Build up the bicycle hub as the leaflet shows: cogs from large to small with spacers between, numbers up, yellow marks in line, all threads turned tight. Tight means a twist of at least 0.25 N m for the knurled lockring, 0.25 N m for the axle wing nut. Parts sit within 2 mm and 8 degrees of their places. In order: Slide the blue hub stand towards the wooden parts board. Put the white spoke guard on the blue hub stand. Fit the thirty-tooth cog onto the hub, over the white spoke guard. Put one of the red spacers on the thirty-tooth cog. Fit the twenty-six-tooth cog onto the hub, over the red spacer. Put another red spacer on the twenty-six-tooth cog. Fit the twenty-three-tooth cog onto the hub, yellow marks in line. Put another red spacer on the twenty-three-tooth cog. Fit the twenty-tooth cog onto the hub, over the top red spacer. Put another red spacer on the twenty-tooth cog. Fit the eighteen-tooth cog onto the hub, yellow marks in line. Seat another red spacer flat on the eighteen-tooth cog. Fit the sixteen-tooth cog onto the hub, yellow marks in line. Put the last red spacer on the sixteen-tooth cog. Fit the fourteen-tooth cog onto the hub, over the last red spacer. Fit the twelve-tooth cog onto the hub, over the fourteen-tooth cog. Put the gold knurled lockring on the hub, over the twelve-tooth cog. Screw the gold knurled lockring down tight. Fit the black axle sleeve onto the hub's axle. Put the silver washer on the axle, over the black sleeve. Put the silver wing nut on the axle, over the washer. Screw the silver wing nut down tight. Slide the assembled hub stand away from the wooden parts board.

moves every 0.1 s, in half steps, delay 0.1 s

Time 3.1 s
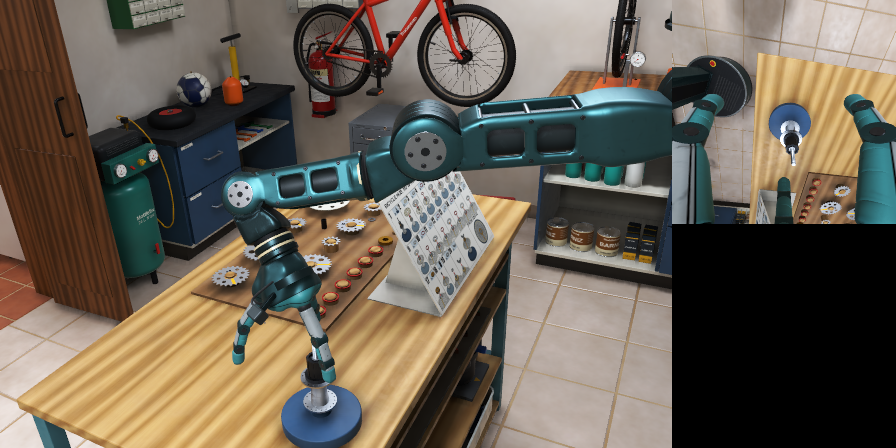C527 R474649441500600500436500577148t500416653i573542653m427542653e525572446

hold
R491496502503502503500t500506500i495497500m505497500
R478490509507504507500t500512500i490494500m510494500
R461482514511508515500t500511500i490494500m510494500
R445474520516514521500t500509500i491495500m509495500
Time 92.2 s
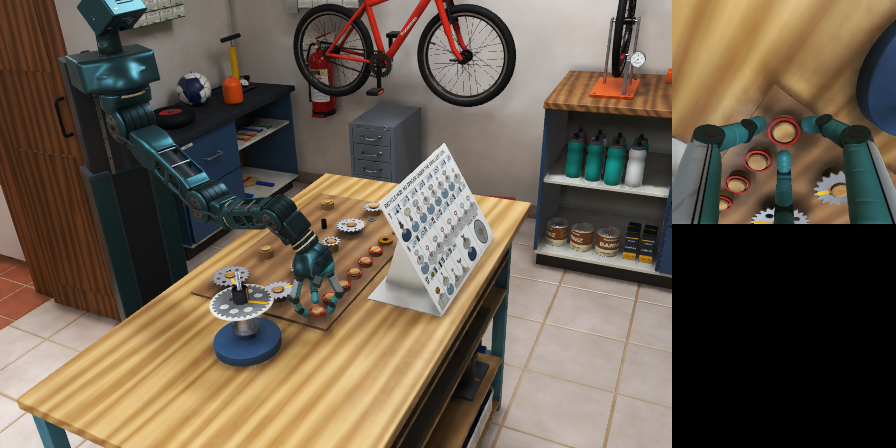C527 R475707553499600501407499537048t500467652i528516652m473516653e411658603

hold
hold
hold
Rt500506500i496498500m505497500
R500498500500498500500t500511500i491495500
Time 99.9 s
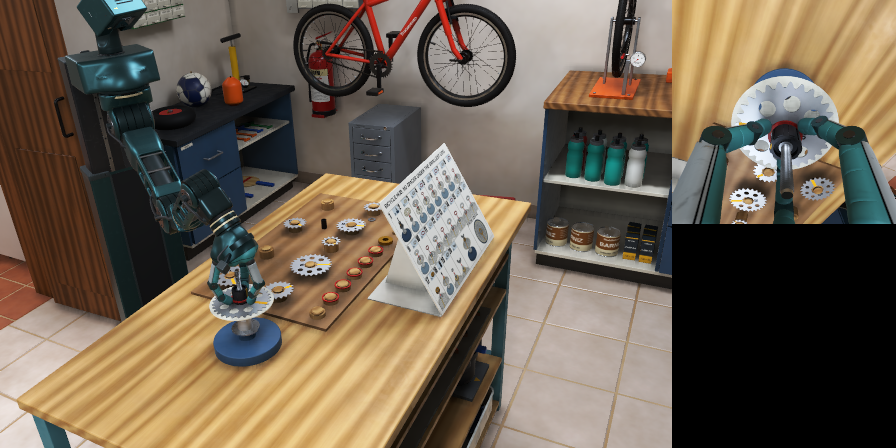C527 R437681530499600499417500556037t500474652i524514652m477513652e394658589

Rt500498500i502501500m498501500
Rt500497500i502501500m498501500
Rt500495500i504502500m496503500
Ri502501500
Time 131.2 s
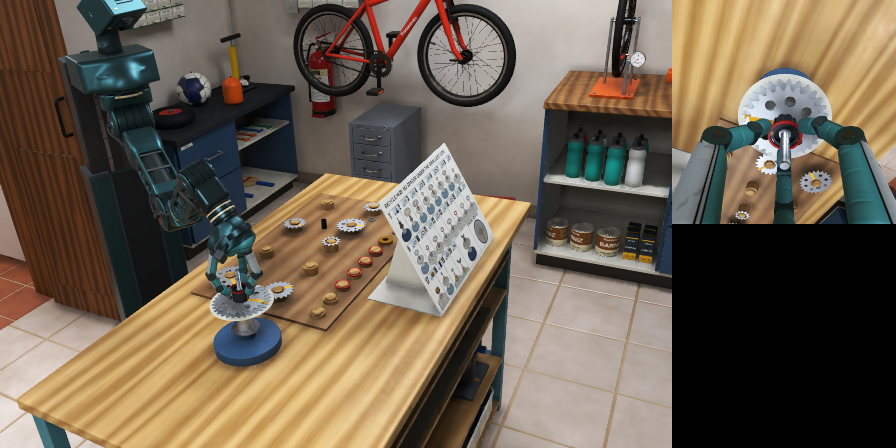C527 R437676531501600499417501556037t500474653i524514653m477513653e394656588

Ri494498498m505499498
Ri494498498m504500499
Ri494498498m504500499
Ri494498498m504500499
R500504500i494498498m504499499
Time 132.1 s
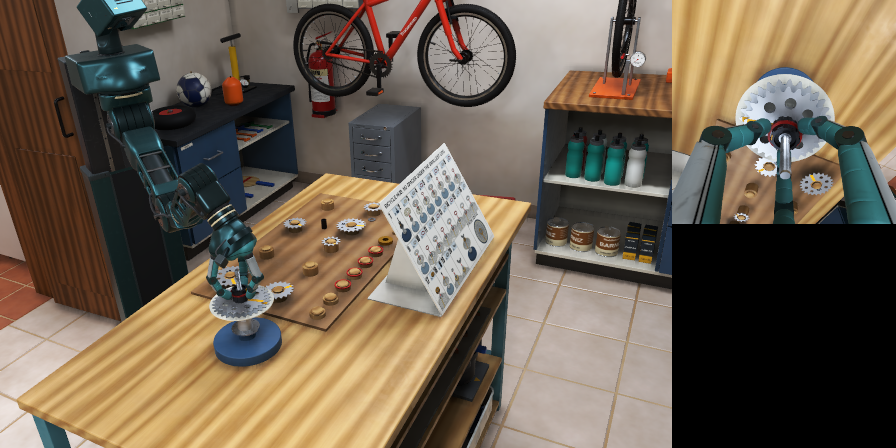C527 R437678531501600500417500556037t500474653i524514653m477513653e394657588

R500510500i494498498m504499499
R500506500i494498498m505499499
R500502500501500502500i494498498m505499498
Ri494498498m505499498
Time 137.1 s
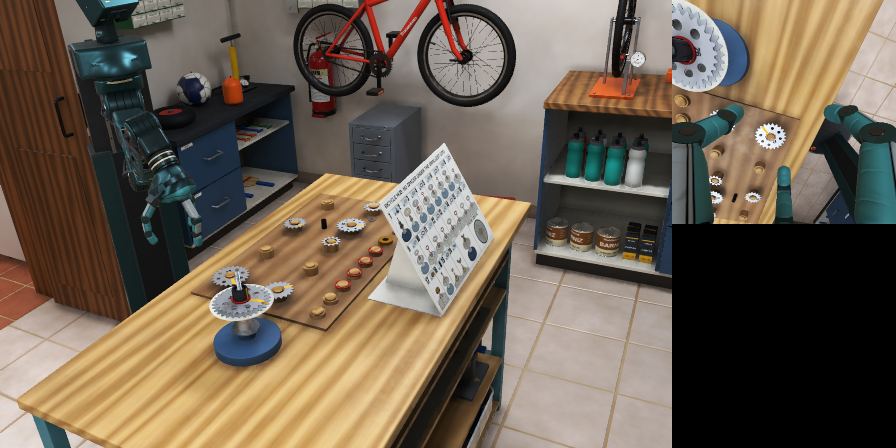C527 R404659566500600500423500564105t500439653i553530653m448530653e370643624

R498500497 B488500527
hold
R498504492502502499500
hold
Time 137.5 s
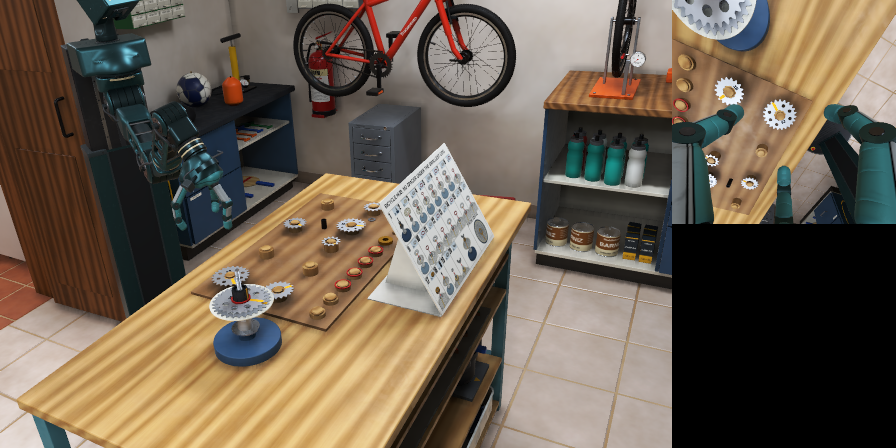C527 R414658580500600500418500557105t500439653i553530653m448530653e375643633

hold
hold
hold
hold
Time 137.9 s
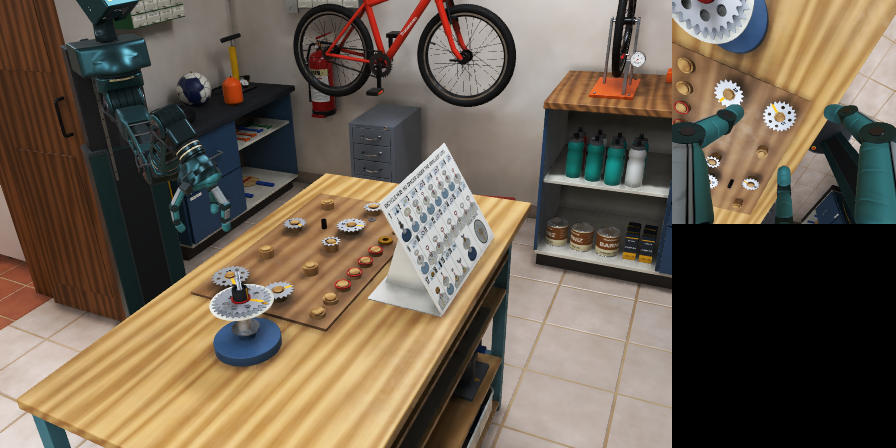C527 R414659578500600500419500558105t500439653i553530653m448530653e374643633

hold
R504518507
R507536517500498500500
R511560528500494500500
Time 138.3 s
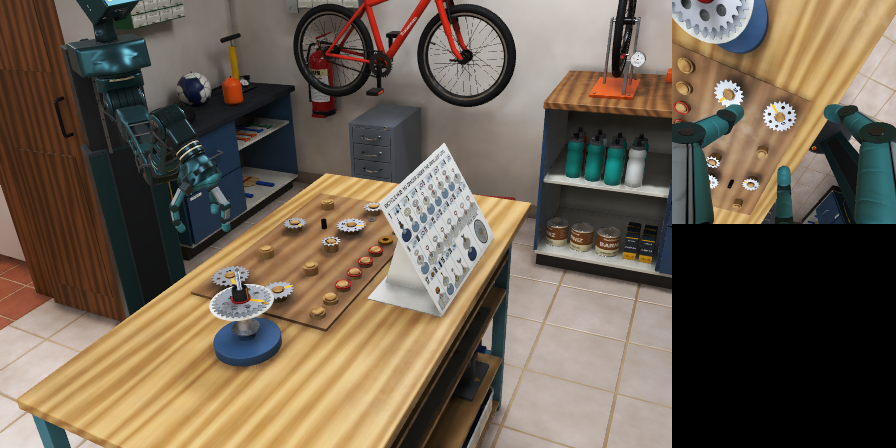C527 R414660579500600500419500558105t500439653i553530653m448530653e374645633

R512578534500494500500
R512588539500494500500
R513590541500494500500
R512592539500494500500
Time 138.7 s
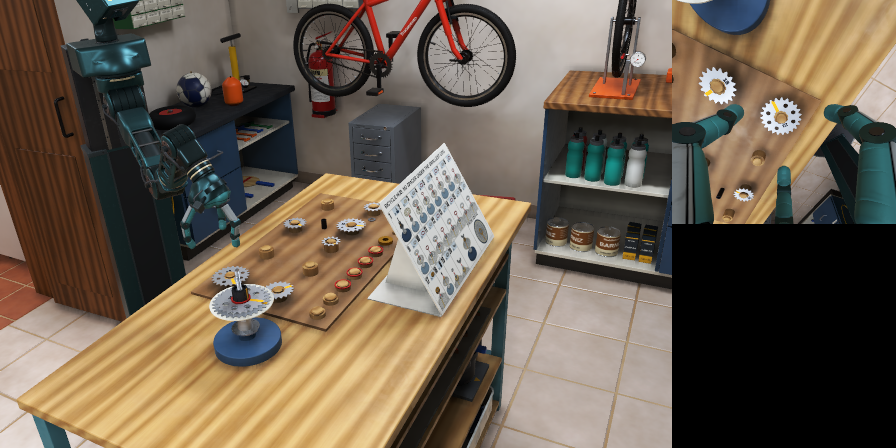C527 R416676586500600500416500555105t500439653i553530653m448530653e374659640

R511588537500494500500
R507576526500496500500
R503558514500498500500
R500532504
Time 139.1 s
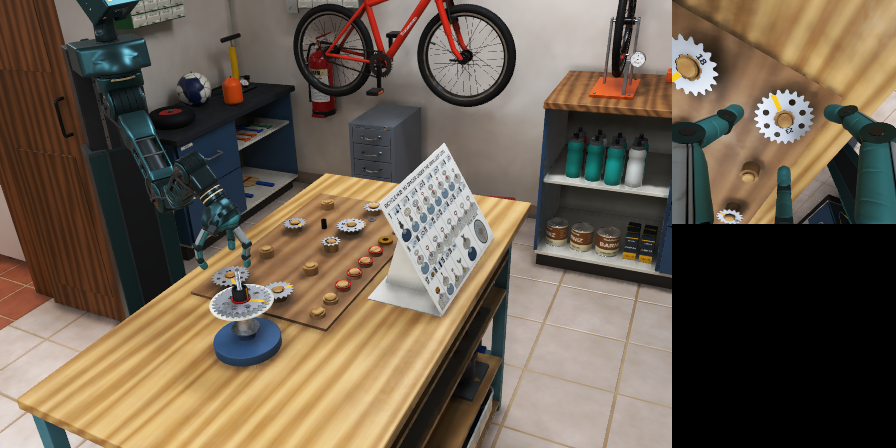C527 R418694593500600500414500551105t500439653i553530653m448530653e372672648

hold
R500500500
hold
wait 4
R498516501500502500500
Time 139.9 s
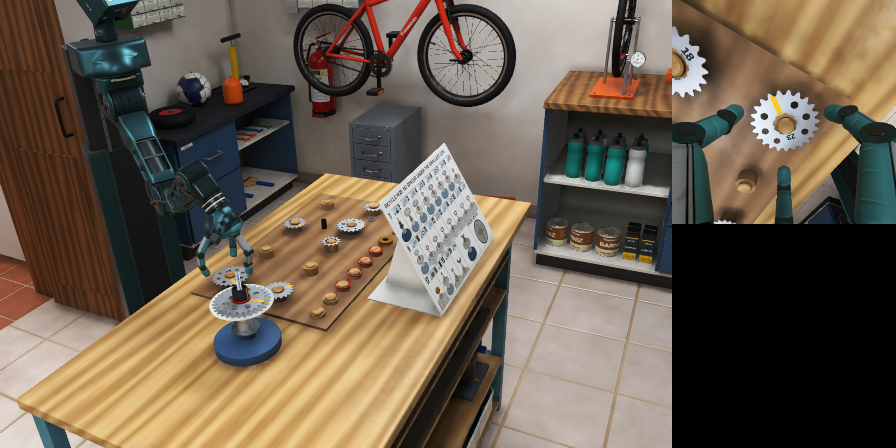C527 R419698594500600500414500551105t500439653i553530653m448530653e371674650

R496532500500504500500
R496538500500504500500
R498530501
R500516500500502500500
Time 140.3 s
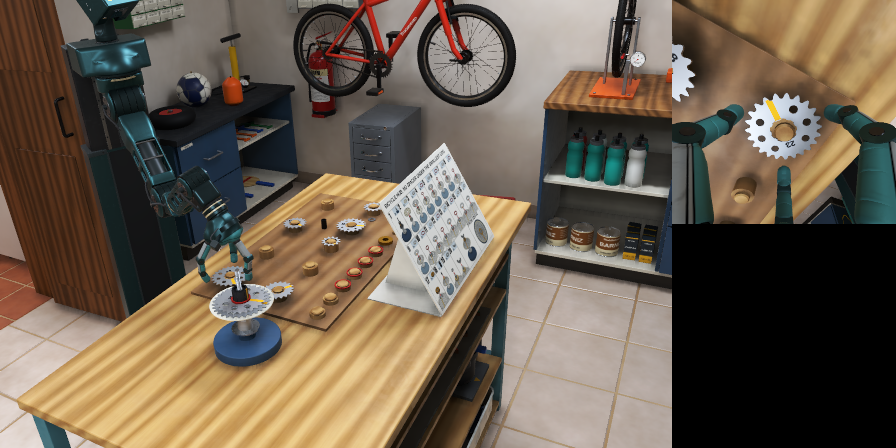C527 R418704594500600500415500553105t500439653i553530653m448530653e370676652

hold
hold
R500500500500498500500t500505500i499499500m502499500
Rt500507500i494496500m507496500
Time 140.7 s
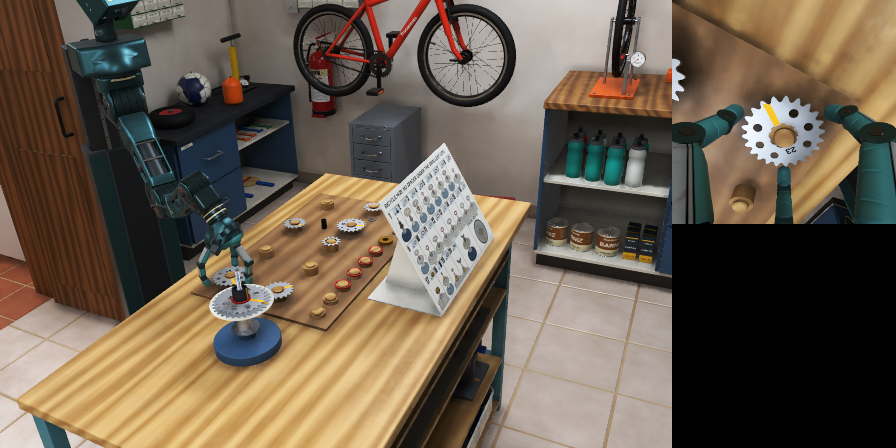C527 R418706594500600500416500554105t500439653i553530653m448530653e370677652

R500500500500498500500i491495500m509495500
R500500500500496500500t500502500m504498500
Ri500500499m504498500
Rt500498500i498499500
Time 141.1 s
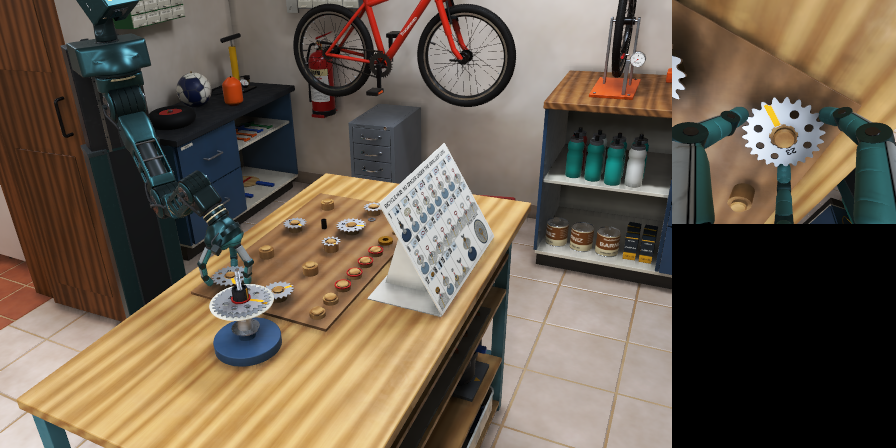C527 R418706594500600500414500552092t500445653i547527653m454527653e370677652

Rt500501499i496498499m506497499
Rt500501500i495497500
Rt500503500i494496500m506496500
hold
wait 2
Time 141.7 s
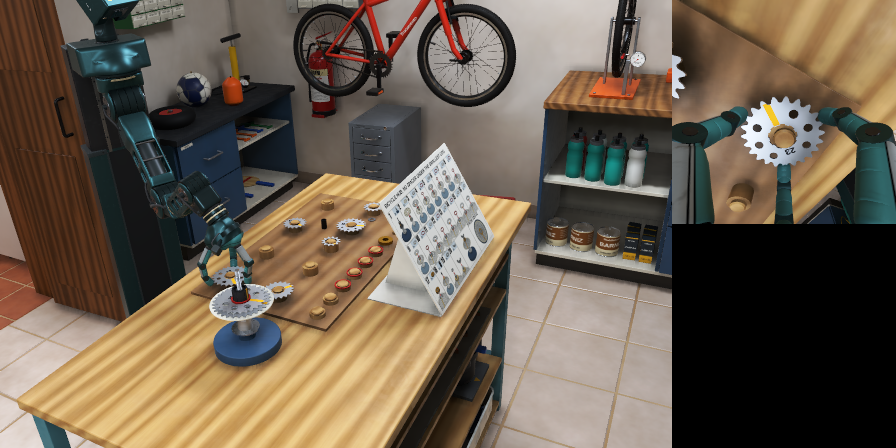C527 R418706594500600500414500551091t500444653i546527653m455526653e370677652

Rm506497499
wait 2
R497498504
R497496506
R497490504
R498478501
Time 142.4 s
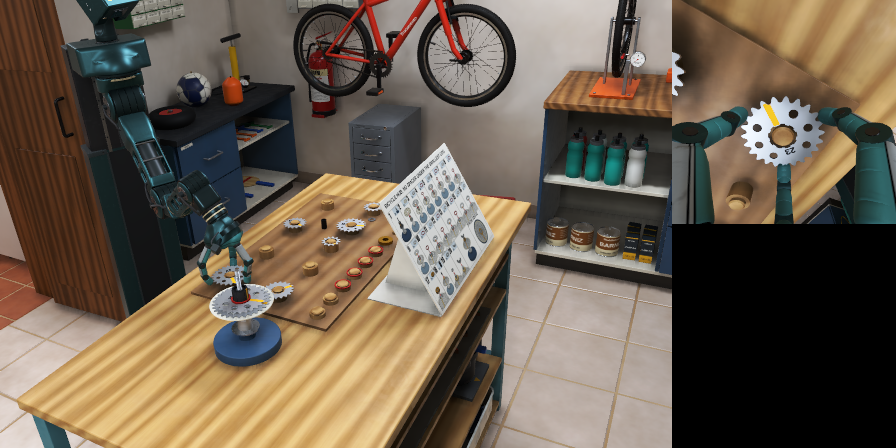C527 R418705595500600500414500551091t500444653i546527653m455526652e369677652

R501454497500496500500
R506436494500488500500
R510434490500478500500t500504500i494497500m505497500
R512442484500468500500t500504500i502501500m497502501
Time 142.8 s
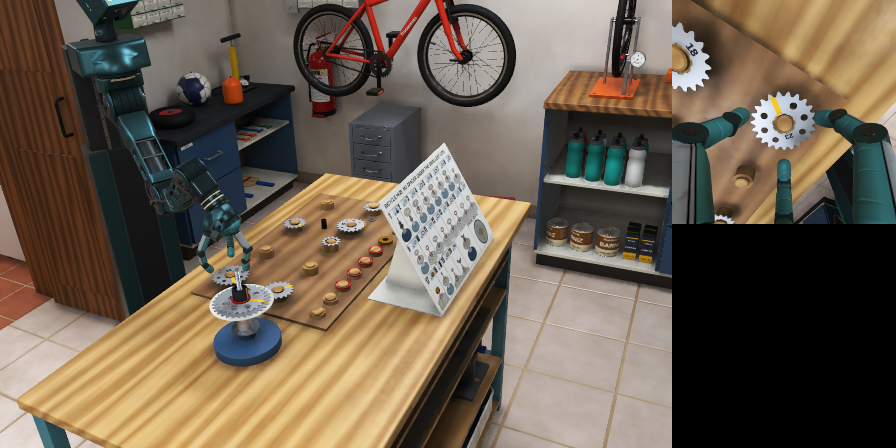C527 R418695594500600500411500546082t500446653i541524653m460523652e371673649

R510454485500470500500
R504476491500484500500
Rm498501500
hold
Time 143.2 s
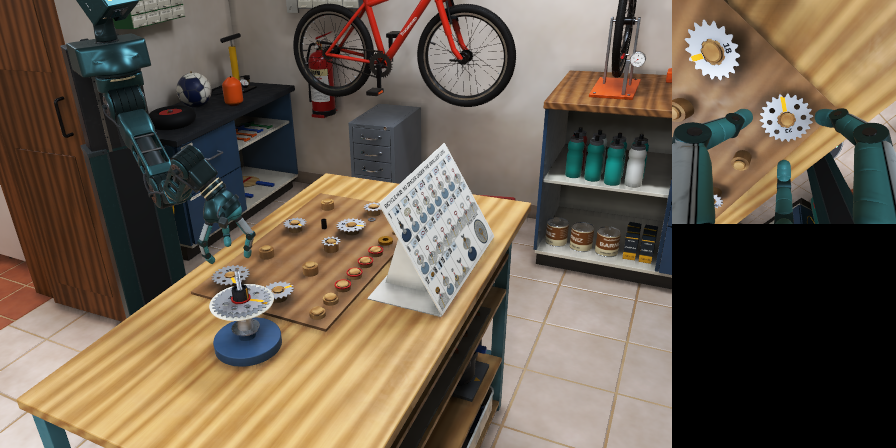C527 R420687591500600500405500530083t500450653i543525653m457525653e373665644

Rt500497500i502501500m497502500
R499508503500508500500t500492500i507504500m493504500
R497518506500518500500t500489500i509505500m491505500
R493526508500524500500
R491532509500526500500
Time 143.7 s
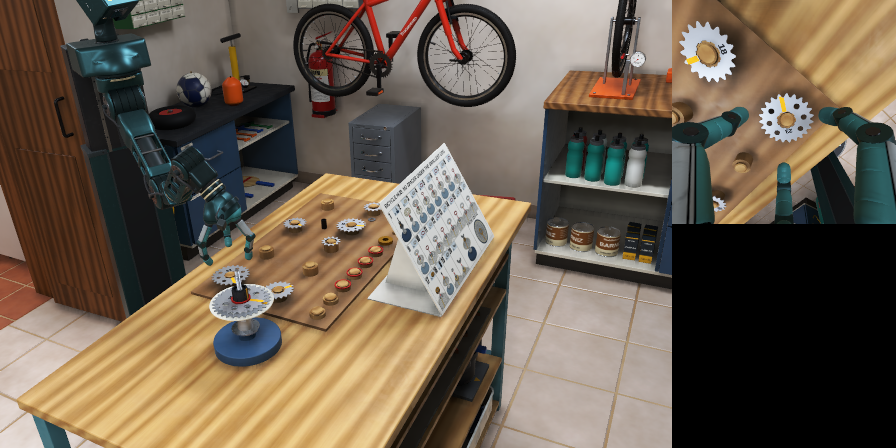C527 R420689592500600500407500537096t500443653i549528653m451528653e373667645

R495540507500522500500
R497542506500516500500
R497528504
hold
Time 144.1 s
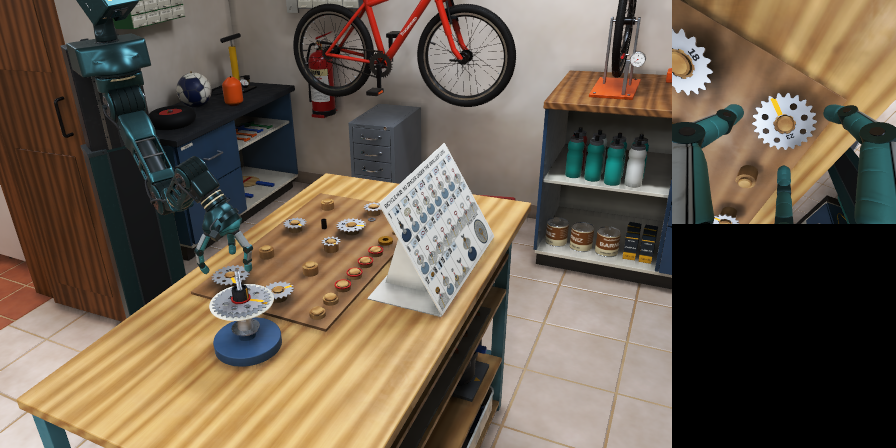C527 R418697594500600500414500551104t500439653i552530653m448530653e371673649

hold
hold
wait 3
R499516503500502500500
R498532505500504500500
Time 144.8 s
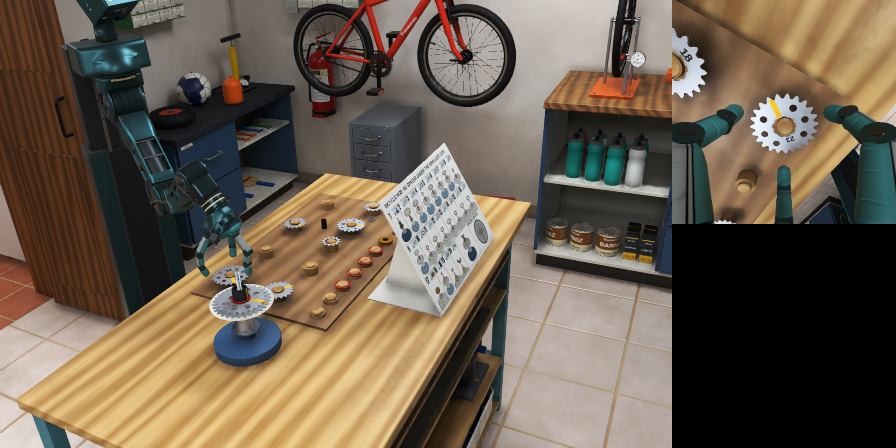C527 R418698594500600500414500552104t500439653i552530653m448530653e371674650

R500536504
R499530503
R500516500
hold
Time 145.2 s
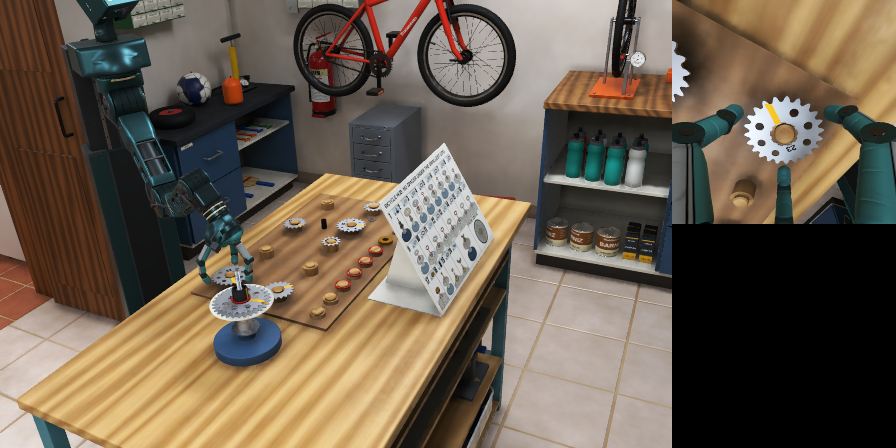C527 R418705595500600500415500553105t500439653i552530653m448530653e370677652

R499500498
hold
Rt500505500i498499500m502499500
Rt500507500i493496500m507496500
R500500500500498500500i491495500m509495500
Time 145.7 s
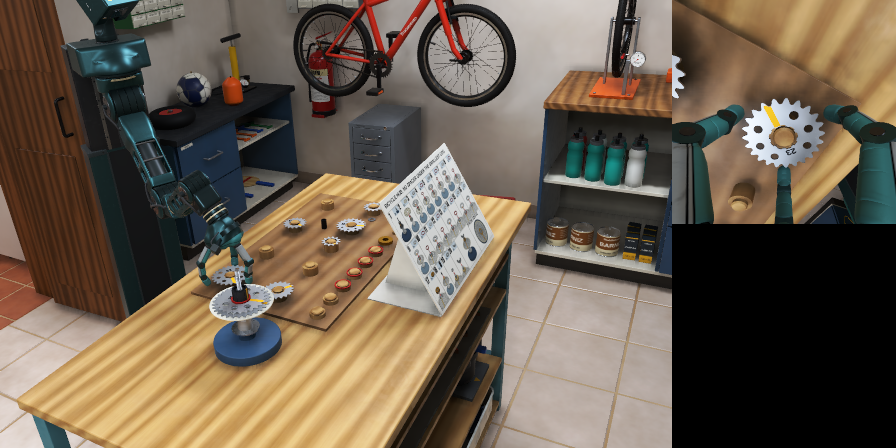C527 R418706594500600500415500553102t500441653i552530653m449530653e370677652

Ri496498500m504498500
R500500500500498500500m500500499
R500500500500498500500t500498500i497498500m503498500
Rt500500499i494497500m506497500
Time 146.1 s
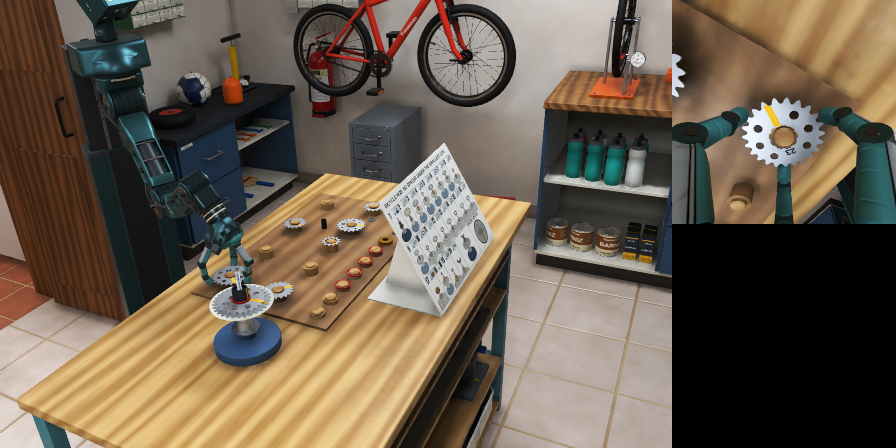C527 R418706594500600500414500552092t500445653i547527653m453527652e370677652

hold
Rt500503500i493496500m507496500
Ri494496499
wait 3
R498500501
hold
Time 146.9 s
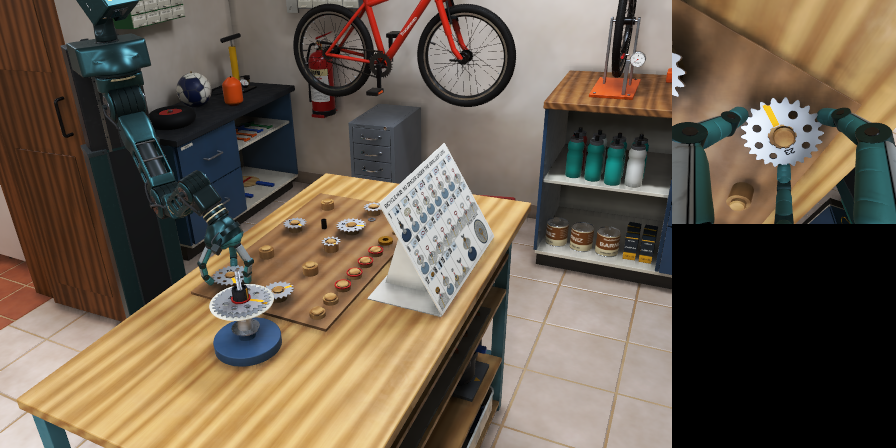C527 R418706594500600500414500552090t500445653i545526652m454526653e370677652

R497500499
hold
hold
hold
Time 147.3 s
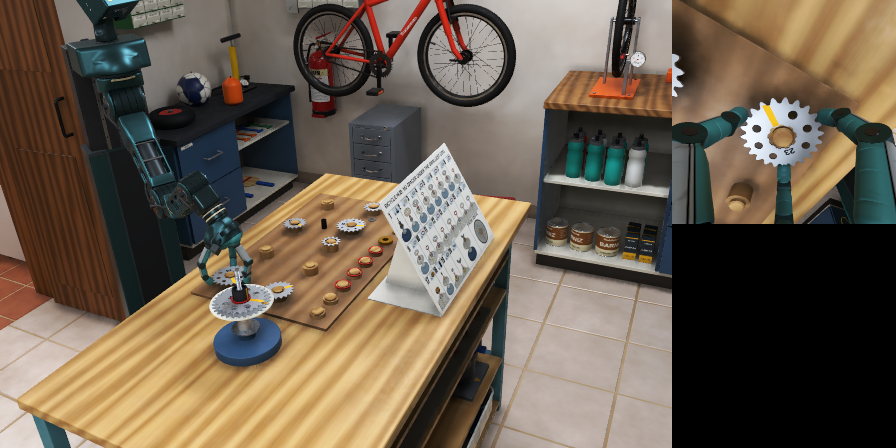C527 R418706594500600500414500552090t500445653i545526652m454526653e369677652

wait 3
R498498501
R497496499
R497488499
R500478500500498500500
R504456498500494500500
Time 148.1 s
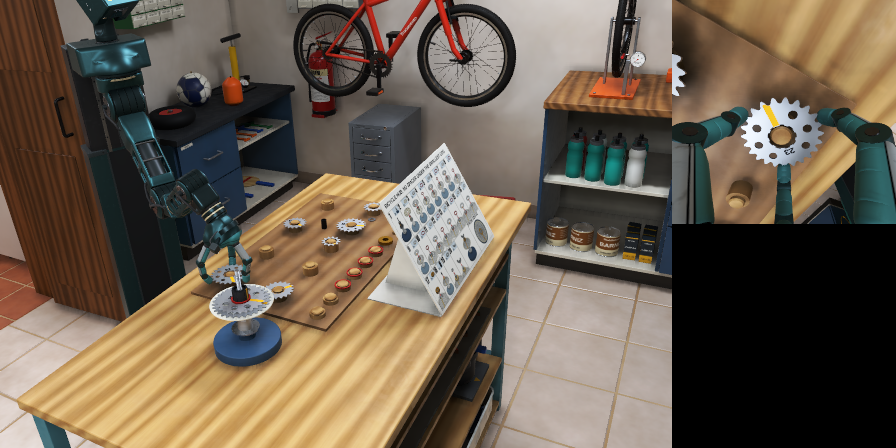C527 R417705594500600500414500552090t500445653i545526652m454526653e369677652

R506436494500488500500
R508434489500478500500
R510442485500470500500
R511448483500466500500
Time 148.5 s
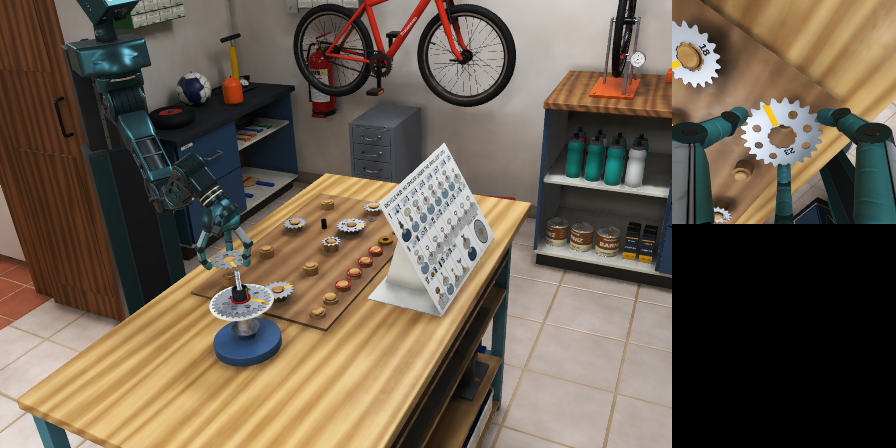C527 R419692593500600500408500540090t500445653i545526652m454526653e372671647

R511450483500464500500
R509450484500464500500
R507450485500464500500
R506450485502464499500
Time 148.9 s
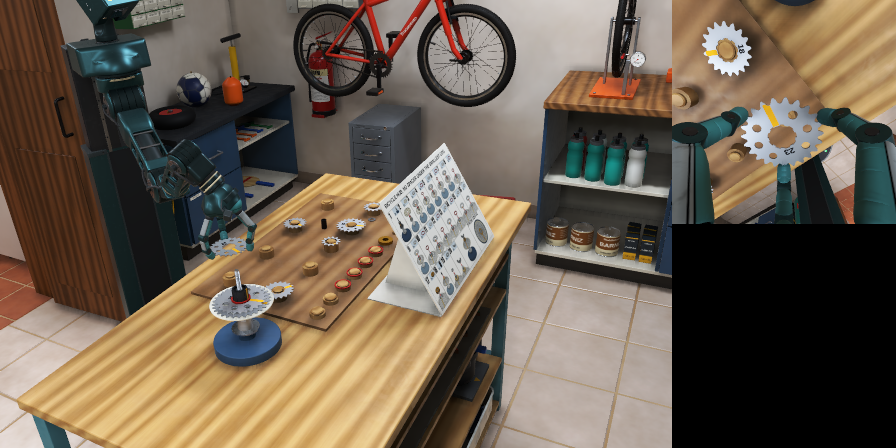C527 R421682589500600500402500518090t500445653i545526652m454526653e374660640

R503450485502466499500
R500450484500466500500
R499450485499464498500
R499450485500464500500
